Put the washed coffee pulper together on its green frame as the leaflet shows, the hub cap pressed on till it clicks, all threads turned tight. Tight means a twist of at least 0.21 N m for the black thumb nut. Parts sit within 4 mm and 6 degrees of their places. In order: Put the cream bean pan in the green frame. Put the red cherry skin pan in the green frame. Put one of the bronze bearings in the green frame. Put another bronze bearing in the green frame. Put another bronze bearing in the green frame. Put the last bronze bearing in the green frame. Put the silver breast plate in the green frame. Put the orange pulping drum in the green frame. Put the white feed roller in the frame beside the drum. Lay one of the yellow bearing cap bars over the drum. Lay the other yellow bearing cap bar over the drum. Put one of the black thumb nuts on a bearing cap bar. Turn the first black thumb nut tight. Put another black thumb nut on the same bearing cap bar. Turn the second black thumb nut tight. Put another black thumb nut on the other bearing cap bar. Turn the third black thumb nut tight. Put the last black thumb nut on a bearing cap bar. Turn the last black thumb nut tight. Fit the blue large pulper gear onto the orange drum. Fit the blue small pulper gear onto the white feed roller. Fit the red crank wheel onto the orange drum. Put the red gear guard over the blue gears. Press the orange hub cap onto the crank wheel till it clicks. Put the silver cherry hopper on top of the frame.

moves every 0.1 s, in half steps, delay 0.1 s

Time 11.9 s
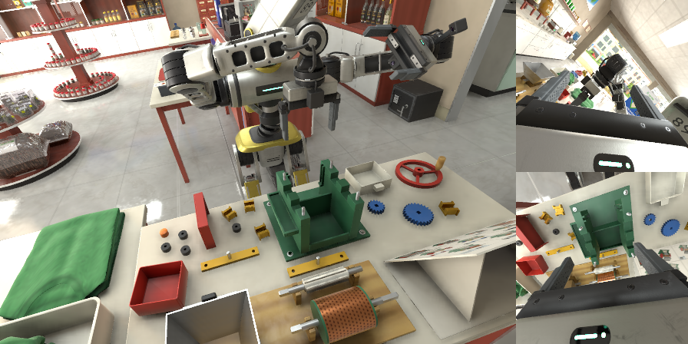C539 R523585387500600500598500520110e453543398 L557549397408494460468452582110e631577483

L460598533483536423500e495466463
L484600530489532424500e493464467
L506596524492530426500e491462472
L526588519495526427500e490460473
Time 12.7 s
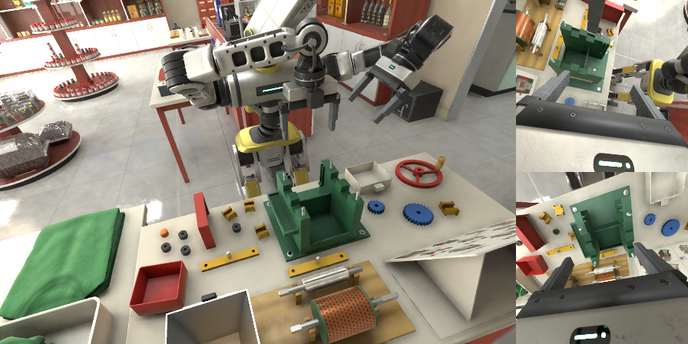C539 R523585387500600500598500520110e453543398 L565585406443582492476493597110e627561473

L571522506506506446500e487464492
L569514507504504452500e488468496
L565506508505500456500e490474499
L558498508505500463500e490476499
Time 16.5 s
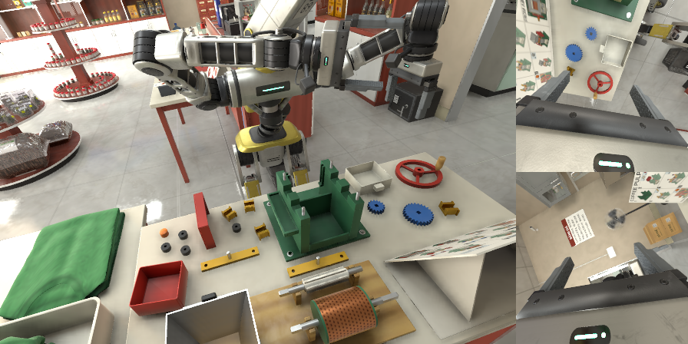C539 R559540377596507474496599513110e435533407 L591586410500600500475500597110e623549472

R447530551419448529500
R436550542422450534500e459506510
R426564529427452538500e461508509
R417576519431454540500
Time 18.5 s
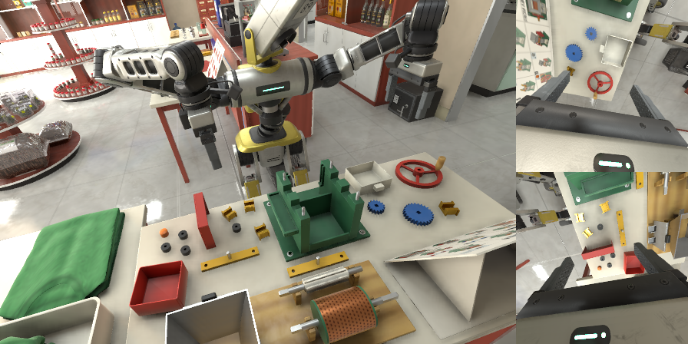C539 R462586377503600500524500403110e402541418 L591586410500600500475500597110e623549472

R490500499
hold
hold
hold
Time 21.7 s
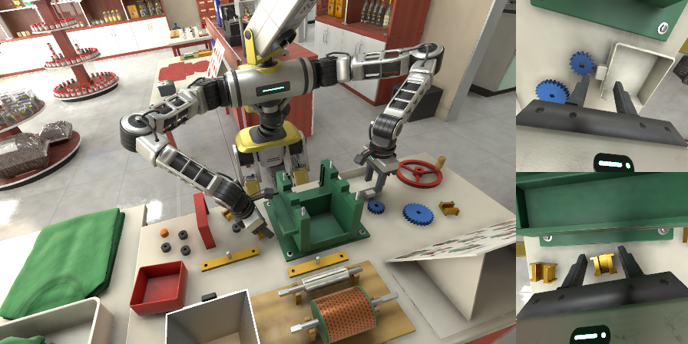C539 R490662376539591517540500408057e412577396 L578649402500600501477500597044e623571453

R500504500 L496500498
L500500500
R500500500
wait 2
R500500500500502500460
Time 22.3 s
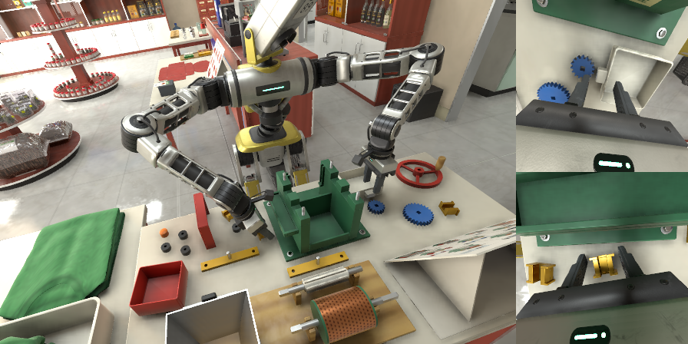C539 R490663376539591517540500408057e413577396 L577649401500600500477500597044e622570452

R500500500500502500460
R500500500500500500460
R500500500500500500490
R494496499500502500490 L500508500
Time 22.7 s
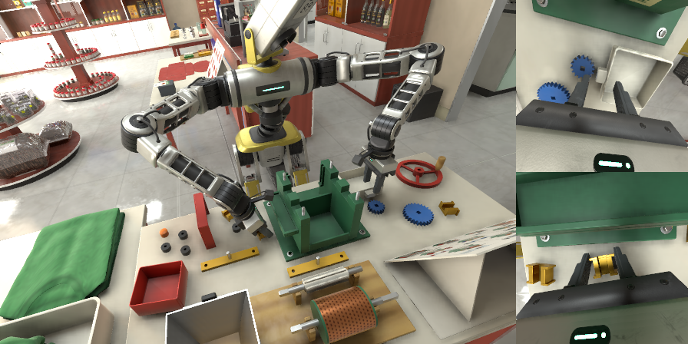C539 R490663376539591516539500408042e413577396 L577649401500600500477500597044e622570452

R488490496500504500490 L500522500
R479488490500506500500 L500532500
R471494488500510500500 L500534500498502501500
R471500488500510500500 L500532500
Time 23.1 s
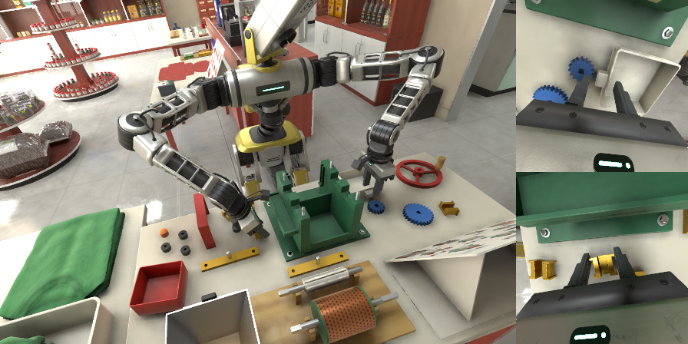C539 R485661374540591515534500406042e409576398 L577655401500600500477500597044e622573450

R478506493500506500500 L500526500
R490508495500504500500 L501518502
R496506498 L501508502
L500502500
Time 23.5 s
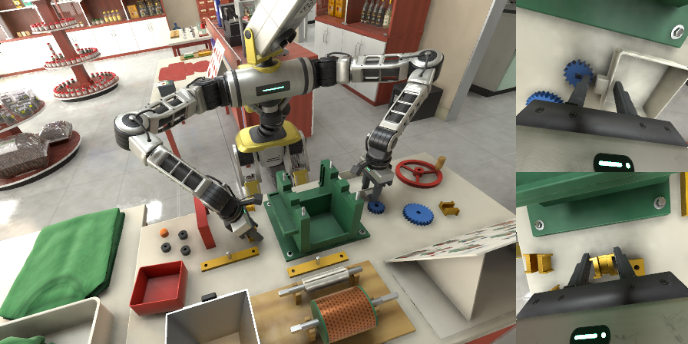C539 R482663373540591513531500405042e407577399 L578659401499600500478500597044e622575450

hold
R500498500
R500498500500500500513 L500500500500500500460
L500500500500500500460
R500500500 L500500500500500500470
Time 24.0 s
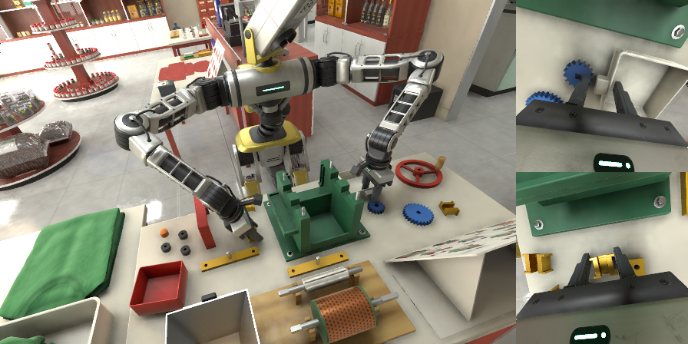C539 R482662373540591513531500405055e407577399 L577659401499600500478500597022e622575450

hold
R500490500 L500488500
R500472500 L500466500
R494454494 L500440500e500470512
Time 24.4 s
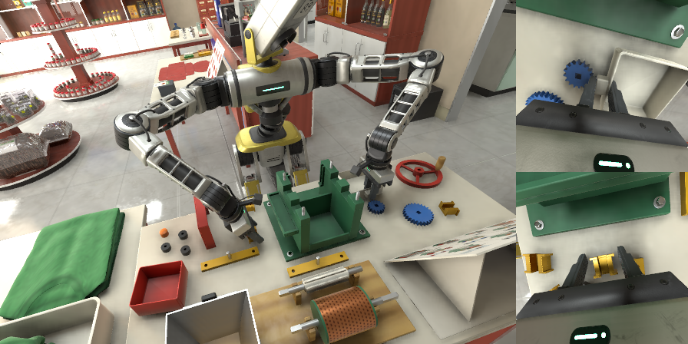C539 R482662373540591513531500405055e407577400 L577659401499600500478500597022e622574450

R483444489499502503500e487468513 L500414500
R470436479499504506500 L500398500
R455434467498504511500 L500394500
R444436458499504513500 L498394501
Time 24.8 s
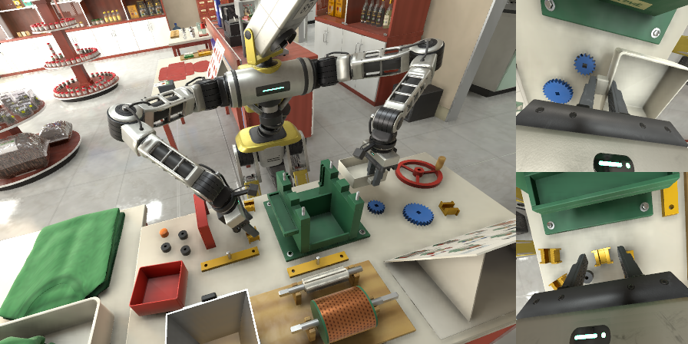C539 R479650370539591512529500404055e404570403 L578641401499600499478500597022e623567454

R437438455499506513500 L500394500
R432448451497506514500 L500394500
R427462447495506515500 L500394500
R422478443497508517500 L499394498e486458504
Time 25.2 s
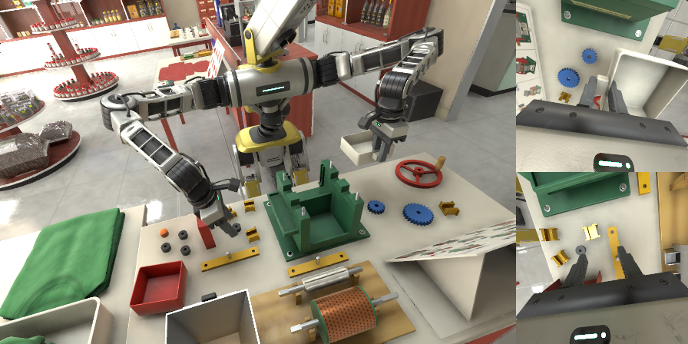C539 R465636360530595509525501403055e401566406 L577618401499600500478500597022e623560458

R418494441497508517500 L499392498e483454504
R417510442497508517500e506510491 L497396502502506499500
R417520442497508517500e508518487 L492404505500512500500
R420526443497508517500e515518483 L486422507500518500500
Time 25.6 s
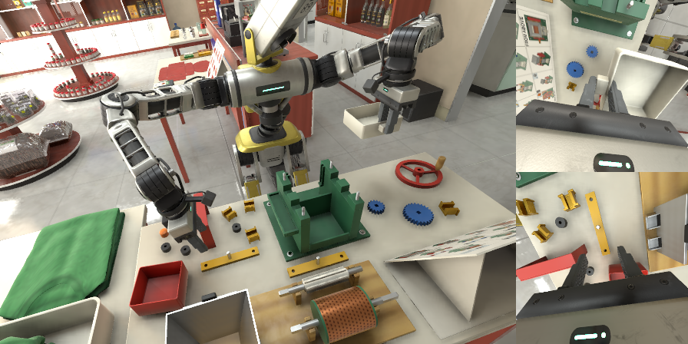C539 R445635346517598504518501402055e401567405 L577591402499600500481500598022e619549459

R422528443497508517500e523512480 L480448510500526500500
R425532447497506517500 L477476513500532500500
R429532450495506515500 L474498515502536499500
R441528457496506512500 L472512516502536499500
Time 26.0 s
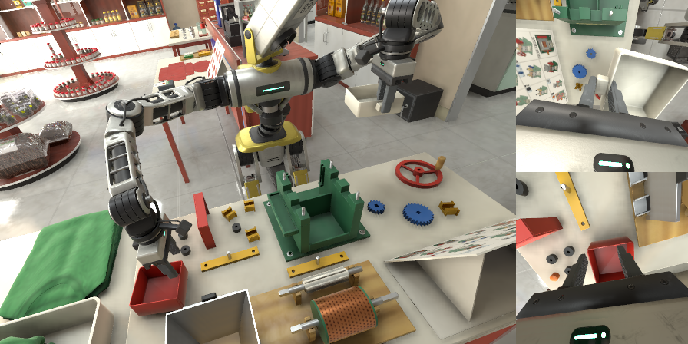C539 R430640335507600502514501401055e406569401 L573582404499600500498500600022e617546458

R457522466497504509500 L472516516500536500500
R474514479499502506500 L472516516501538502500
L472518516501538502500
R499502498498500501500 L472518516500536500500
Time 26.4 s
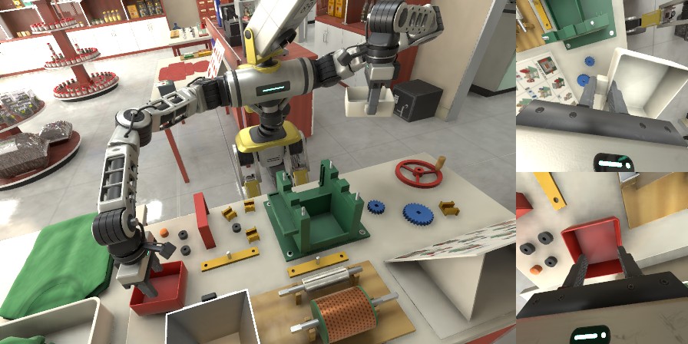C539 R420645328501600500510500401055e411574398 L567585407500600500527500596022e616547456

L472516516500536500500
L472516516501536502500e496498493
L472516516501536502500
L472516516500538500500
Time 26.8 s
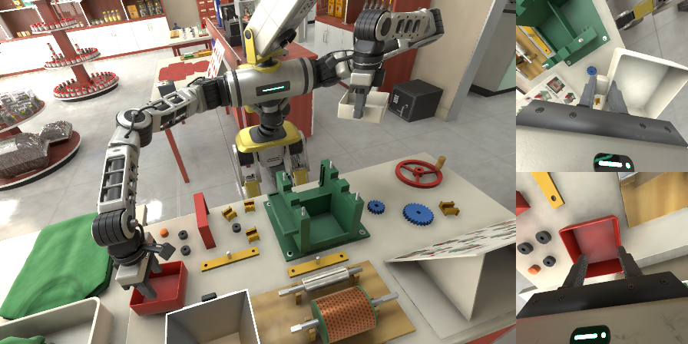C539 R420645328500600500510500401055e410574398 L560589411499600500555500583022e616548454

L472516516500538500500
L472516516500536500500
L474518515500536500500
L474518515500536500500
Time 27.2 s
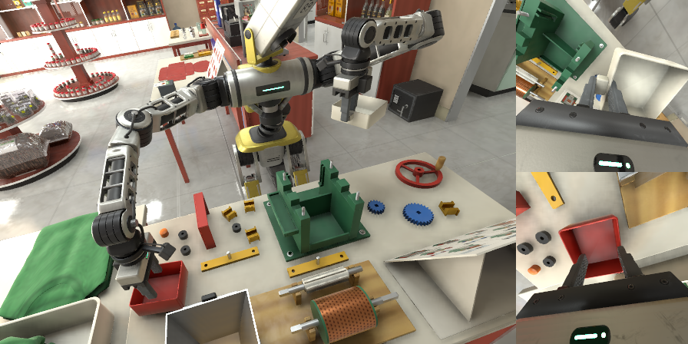C539 R420645328500600500510500401055e410574398 L554592414500600500574500567022e615549452

L472516516500536500500e491498487
L472516516500538500500e490496488
L473516517500538500500
L473516517501536502500
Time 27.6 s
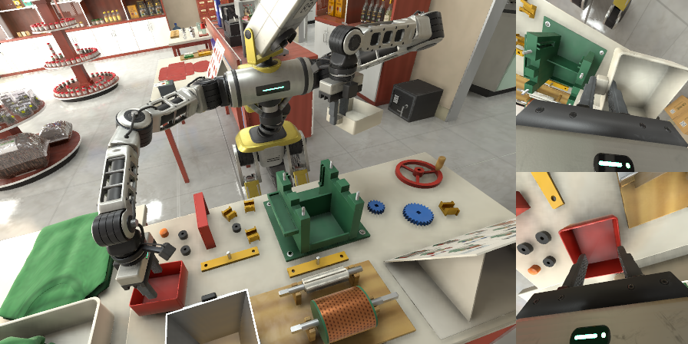C539 R420645328500600500510500401055e410574398 L548597418500600500592500540022e613549448

L472516516502536499500
L472516516502538499500
L472516516500536500500
L472518516500536500500
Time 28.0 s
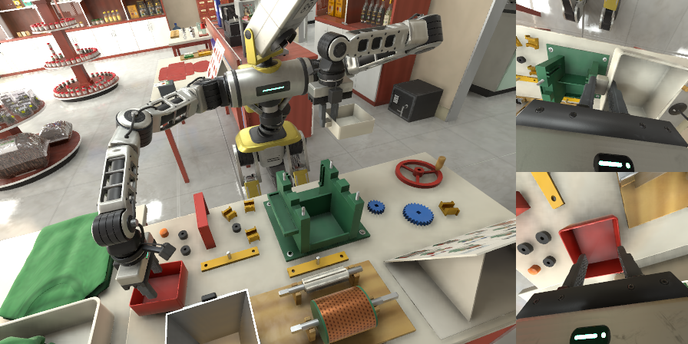C539 R420645328500600500510500401055e410574398 L541600421500600501599500512022e610550443

L472518516500538500500e484500479
L472516516500538500500
L472516516500536500500
L474516515500536500500
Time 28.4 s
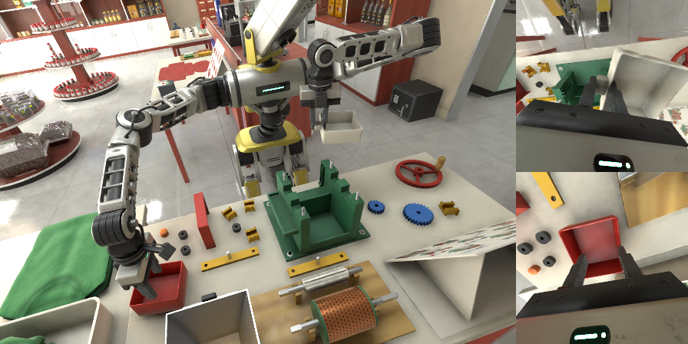C539 R420645328500600500510500401055e410574398 L535604425500600500599500483022e605551437

L474516515500536500500
L472516516501536502500
L472516516500536500500e476502478
L472516516500538500500e474500479
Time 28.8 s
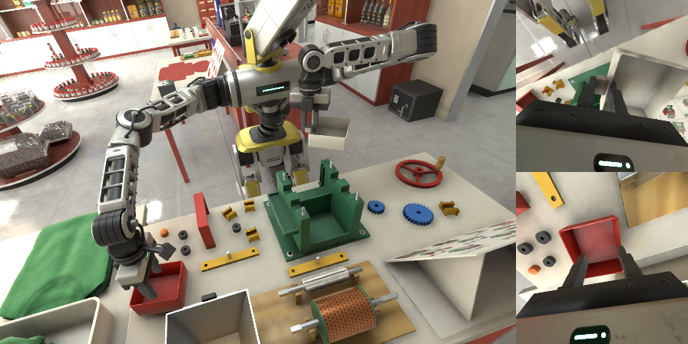C539 R420645328500600500510500401055e410574398 L530607428500600501592500460022e602552433

L472516516500538500500
L472518516500536500500
L472518516500536500500
L472516516500538500500
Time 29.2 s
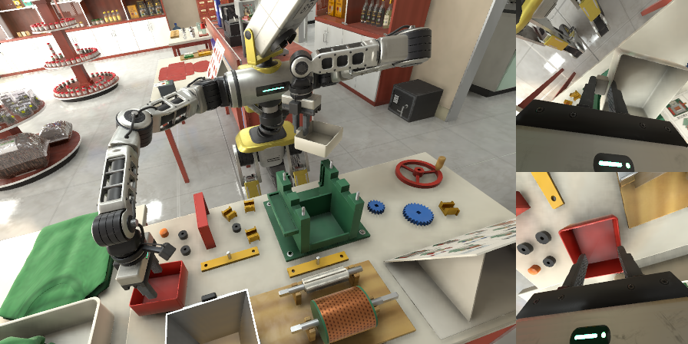C539 R420645328500600500510500401055e410574398 L523612432500600500574500433022e594554426

L472516516498538501500
L474520515498536501500e470506479
L475528516500536500500e467510479
L475544516500534500500e462522475
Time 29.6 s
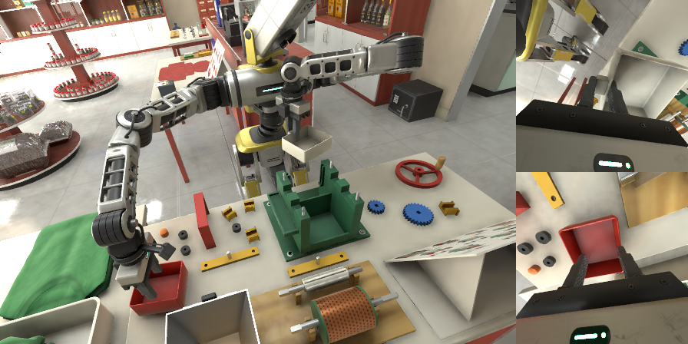C539 R420645328500600500510500401055e410574398 L518615435500600500555500416022e589555423

L477566513500530500500e463536472
L482586509500522500500e465544472
L490598507500514500500e470552476
L495602503500508500500e475558480
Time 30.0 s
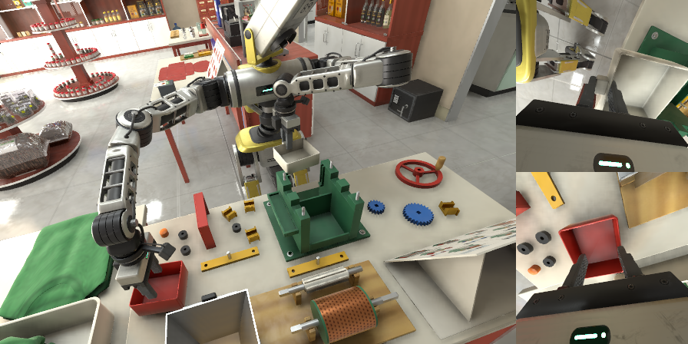C539 R420645328500600500510500401055e410574398 L513629438500600500535500406022e580563416

L498600501
L500586500
L500562500498500501500
L500536500
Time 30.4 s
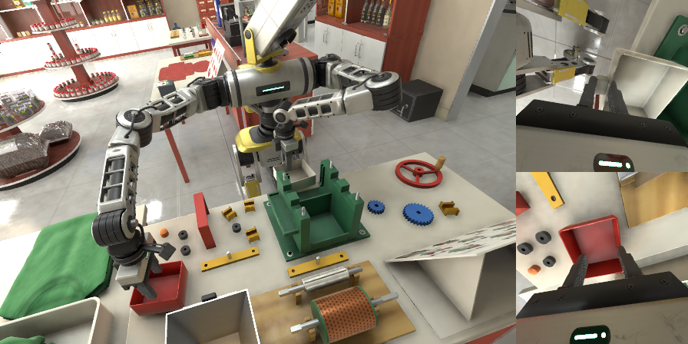C539 R420645328500600500510500401055e410574398 L512653438500600501531500405022e576577413

L500514500
hold
hold
hold
L504500495
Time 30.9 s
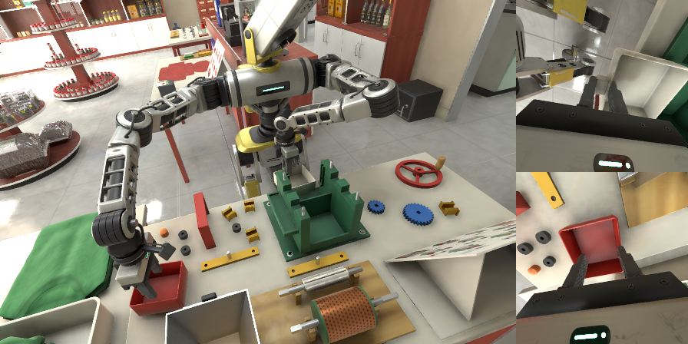C539 R420645328500600500510500401055e410574398 L512656438500600500531500405022e576578412

L506500491
L506500491
L506502491498500501500
L505502490
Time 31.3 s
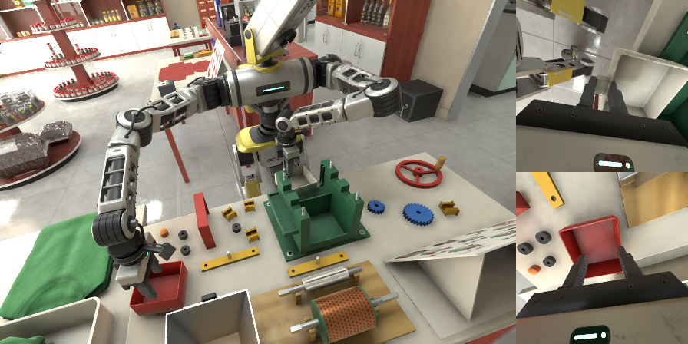C539 R420645328500600500510500401055e410574398 L513656437500600500531500405022e577578413

L505500490
L499498491
L494500494
L497500495500502500500
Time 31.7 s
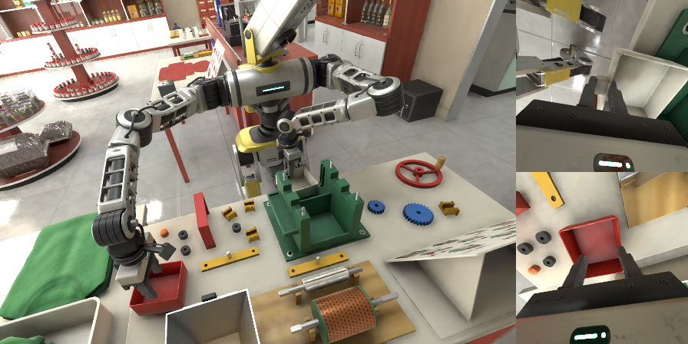C539 R420645328500600500510500401055e410574398 L513656435499600500531500405022e579578413

L504500495500506500500
L507498493500506500500
L508500495500506500500
L510500493500506500500
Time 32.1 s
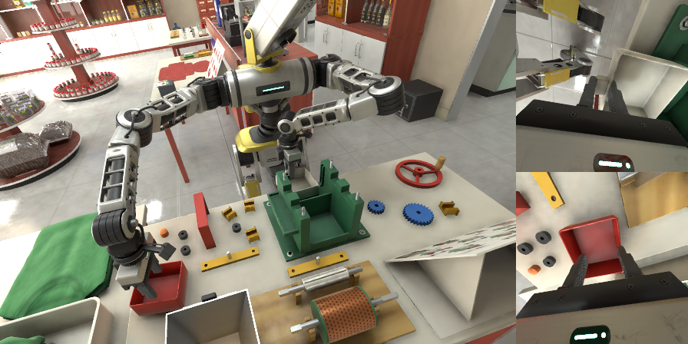C539 R420645328500600500510500401055e410574398 L514656433499600500528500404022e579578414

L511500495500506500500
L508498497
hold
hold
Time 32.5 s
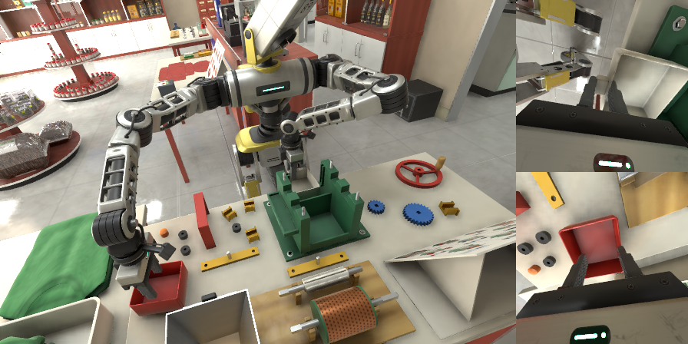C539 R420645328500600500510500401055e410574398 L516656433499600500524500403022e582577415

L499500496
L503500483
L508500468
L512500456
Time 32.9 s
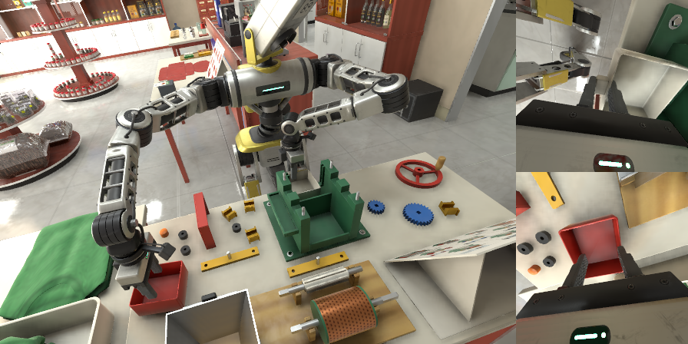C539 R420645328500600500510500401055e410574398 L517656429499600500524500403022e584577415

L513500451
L512500452
L510500460
L506500470
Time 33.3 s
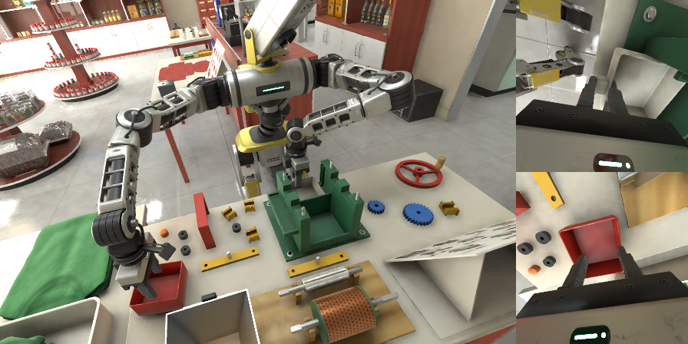C539 R420645328500600500510500401055e410574398 L519656420499600500524500403022e587576417

L505502478
L502504489
L502506496
hold
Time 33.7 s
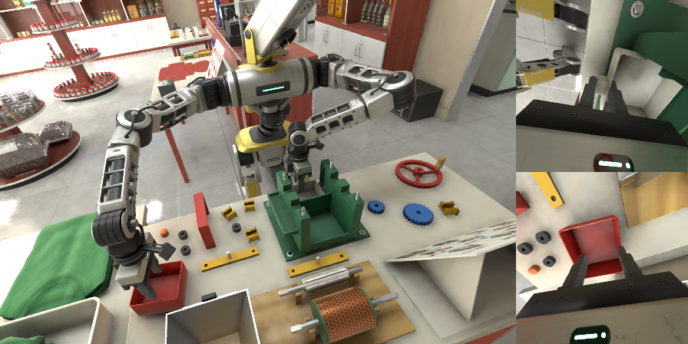C539 R420645328500600500510500401055e410574398 L520657416499600500524500403022e588576417

L500504500
hold
hold
L500500500500500500500
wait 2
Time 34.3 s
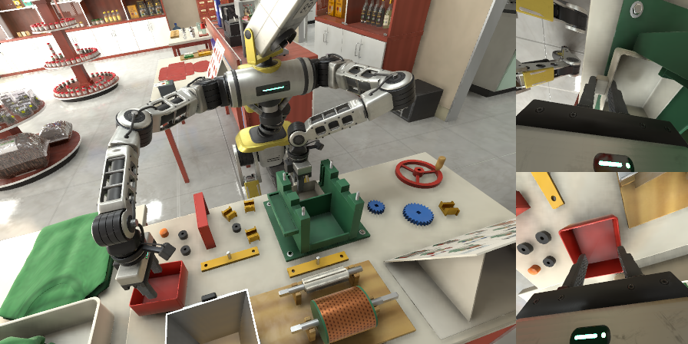C539 R420645328500600500510500401055e410574398 L520657416500600500524500403022e587576417

hold
L500500500500500500518
hold
hold
hold
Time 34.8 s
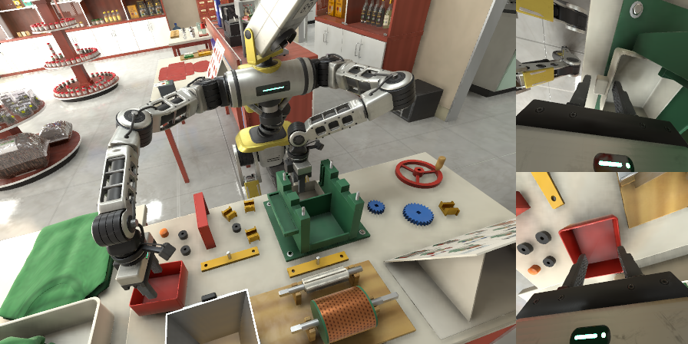C539 R420645328500600500510500401055e410574398 L520657416500600500525500403040e587576417

L500492500
L500474500
L500450500
L500422500
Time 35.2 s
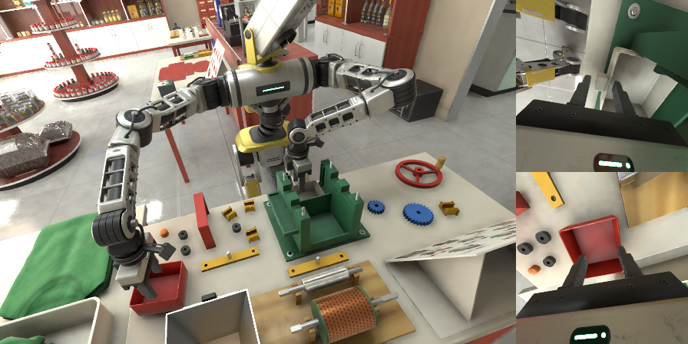C539 R420645328500600500510500401055e410574398 L520653416500600500524500403040e588575417

L500402500
L500396500
L500394500
L502394499500498500500e508442523
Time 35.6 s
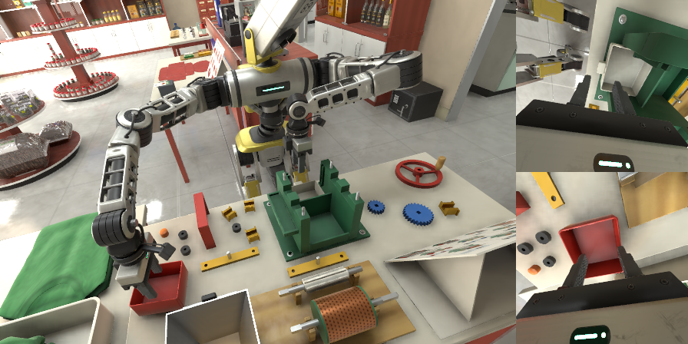C539 R420645328500600500510500401055e410574398 L520629416500600500524500403040e591561422

L503396498500494500500e508442526
L509404499500488500500
L517420496501482502500
L523446495501474502500
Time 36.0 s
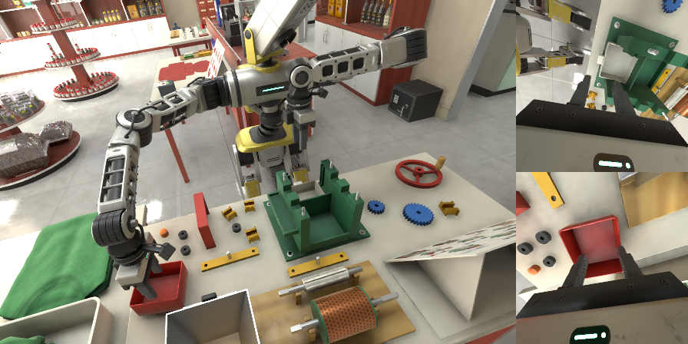C539 R420645328500600500510500401055e410574398 L522610416500600499531499405040e593553426

L527474494501468502500
L531496492501464502500
L532510491501464502500e529500522
L531516492499464503500
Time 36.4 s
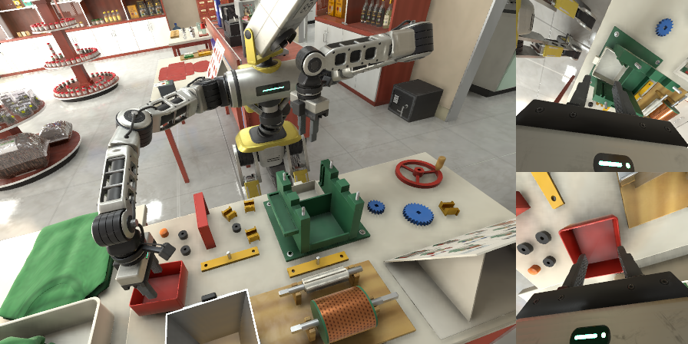C539 R420645328500600500510500401055e410574398 L529605414498600500556501417040e600550432

L532516494498462501500
L532516494498462501500
L532516494499464503500
L532516494501464502500
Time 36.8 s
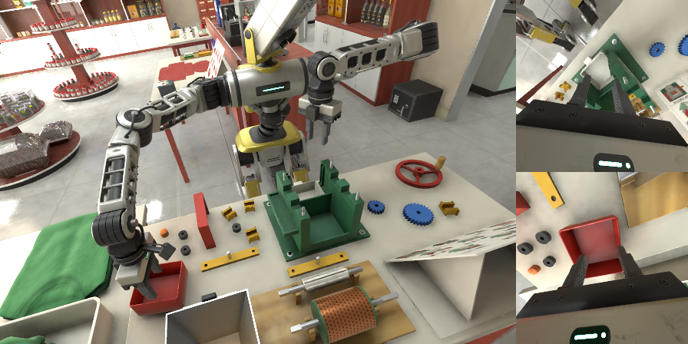C539 R420645328500600500510500401055e410574398 L535608413497600498575501434040e604551436

L533516493501462502500
L531516492499462503500e523506524
L531516492499464503500e523504524
L532516494499464503500
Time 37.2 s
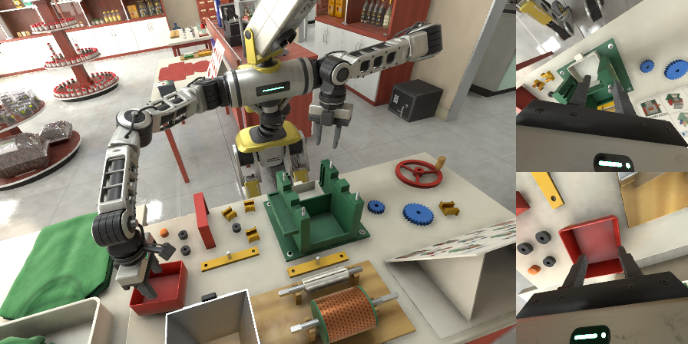C539 R420645328500600500510500401055e410574398 L543612411495600497592503461040e611554442

L533516493501464502500
R500500500 L533516493500464500500
L532516494498462501500
L531516492499462503500
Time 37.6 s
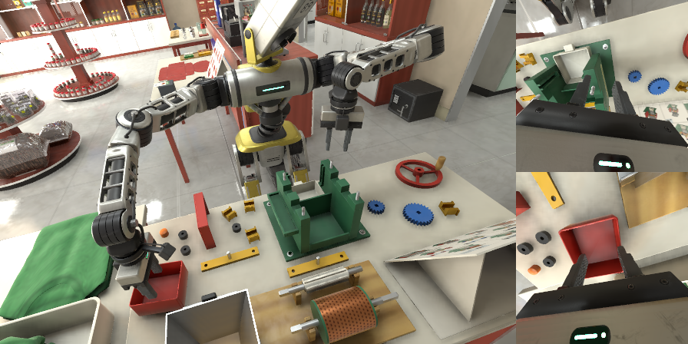C539 R420645328500600500510500401055e410574398 L550616409495600495599505488040e616557447

L532516491499464503500
L533514493499464503500
L532514494499464503500e516508525
L532516494500464500500e510502520
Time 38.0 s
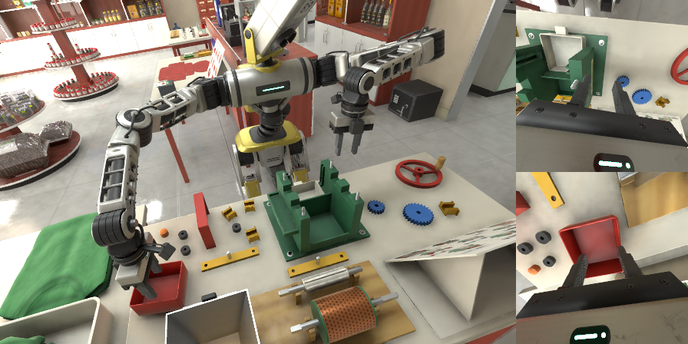C539 R420645328500600500510500401055e410574398 L556619408494600494599507513040e619559450

L532516491500462500500
L532516491499462503500
L533516493499464503500
L532516494499464503500
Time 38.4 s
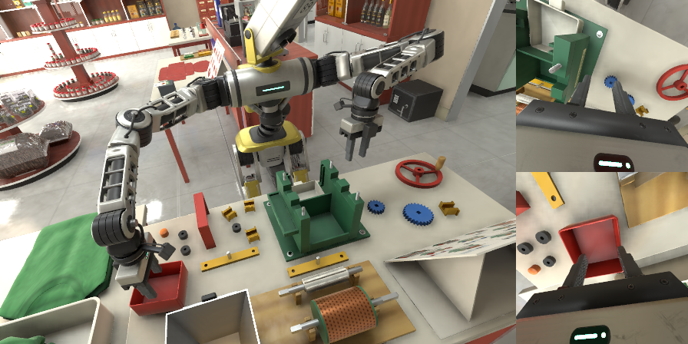C539 R420645328500600500510500401055e410574398 L564623406495600492590508544040e623562456

L532516494499464503500
L533516493499462503500
L533514493501462502500
L532514494501464502500
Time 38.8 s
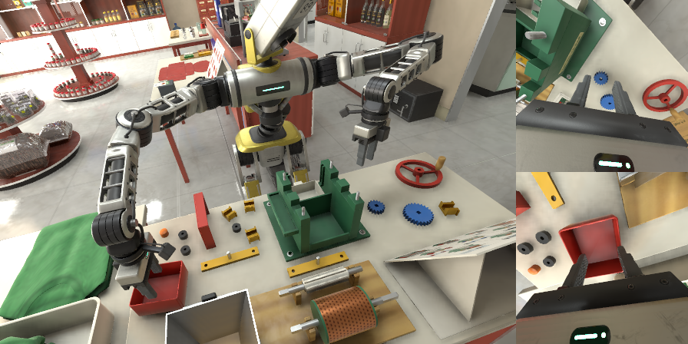C539 R420645328500600500510500401055e410574398 L571626405495599491576510565040e625565459

L532516494499464503500
L533516493499464503500e508506519
L533516493501464504500e506506517
L531516492499464506500e506508517
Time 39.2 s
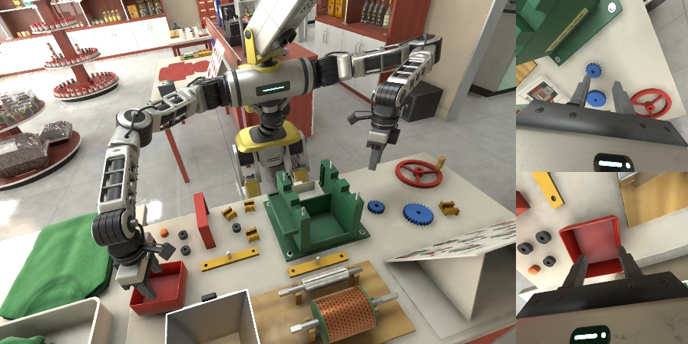C539 R420645328500600500510500401055e410574398 L578630403495599490555511583040e626567463

L531516492499464506500
L532516494501464504500
L532516494501462504500
L533514493499462506500
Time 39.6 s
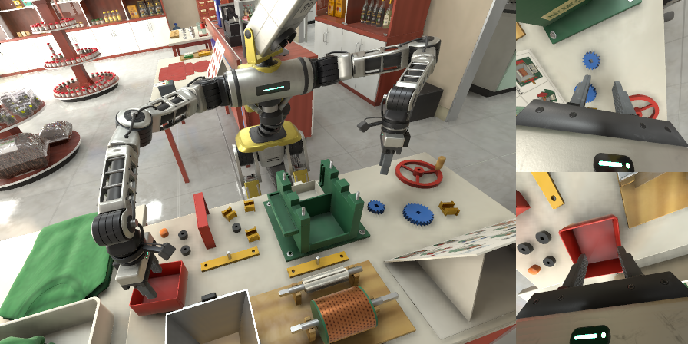C539 R420645328500600500510500401055e410574398 L586634401494599488525513596040e628570468

L533516493499464506500
L532516494501464504500
L531516492501464504500
L532516491499464506500
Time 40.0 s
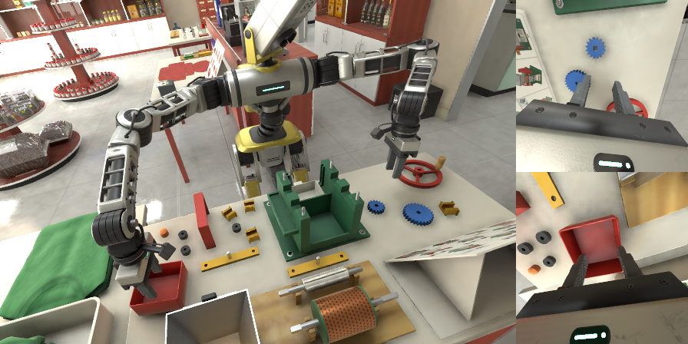C539 R420645328500600500510500401055e410574398 L592637400494599486500514599040e629572470

L533516493499464506500
L532514494501464504500
L532516494501464504500
L533516493499464506500
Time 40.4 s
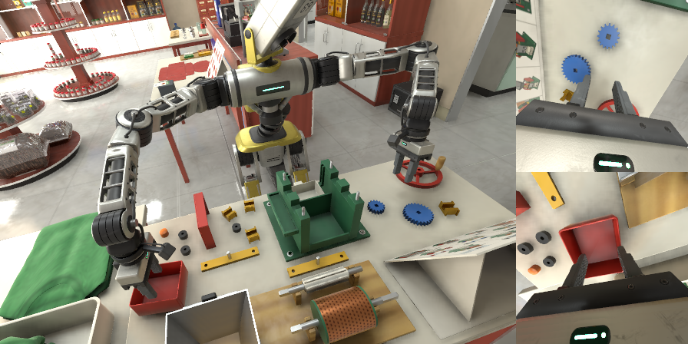C539 R420645328500600500510500401055e410574398 L599640398494599485472513595040e630574472

L533516493499462506500
L532514494501462504500
L532516494501464504500
L533516493499464506500e499496503
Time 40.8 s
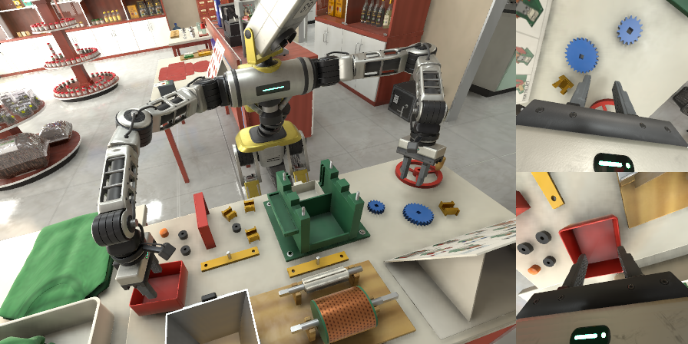C539 R420645328500600500510500401055e410574398 L607644397495598483443511581040e630576474

L533516493499464506500e500500500
L532512491499464506500e500504500
L532516494501464504500
L532516494501464504500
